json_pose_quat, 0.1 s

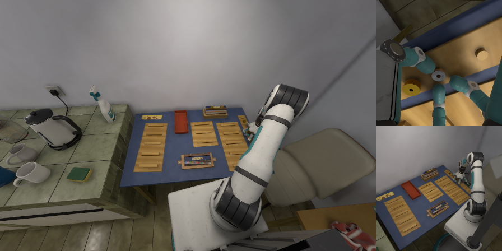R 461 -434 11, 0 0 -100, 1 100 0, 29, tips 0 -22 132, 112 -37 129, 13 18 132, -14 18 132, -112 -36 130. Base. Camera 16 165 844, 62 -16 -77, -24 -97 0
{"arm": {"position": [0.461, -0.434, 0.011], "rotation": [0.001, 0.003, 1.000, 0.000], "gripper": 0.029, "thumb": [0.000, -0.022, 0.132], "index": [0.112, -0.037, 0.129], "middle": [0.013, 0.018, 0.132], "ring": [-0.014, 0.018, 0.132], "little": [-0.112, -0.036, 0.130]}, "base": [0.000, 0.000, 0.000]}

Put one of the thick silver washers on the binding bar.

{"arm": {"gripper": 0.021, "thumb": [0.000, -0.018, 0.132], "index": [0.112, -0.036, 0.129], "middle": [0.010, 0.014, 0.132], "ring": [-0.011, 0.014, 0.132], "little": [-0.113, -0.036, 0.129]}}
